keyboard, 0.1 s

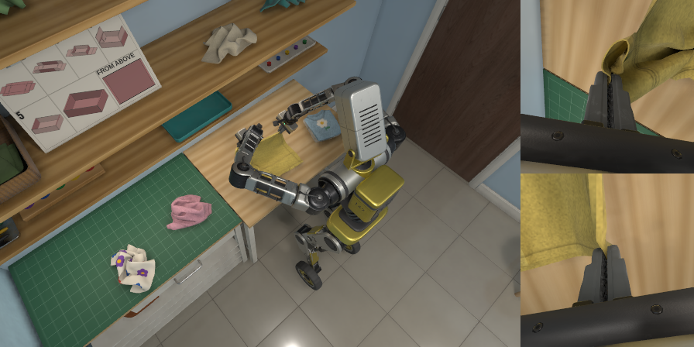R 74 1423 1092, -30 94 16, -61 -32 72, 3. L -137 1363 950, -39 88 27, 57 46 -68, 3. Base. Camera 2303, -2 86 50, 100 3 0

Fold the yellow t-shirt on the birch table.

R> a5 f7 w5 i1 x3 L> a6 f8 w6 j1 x3
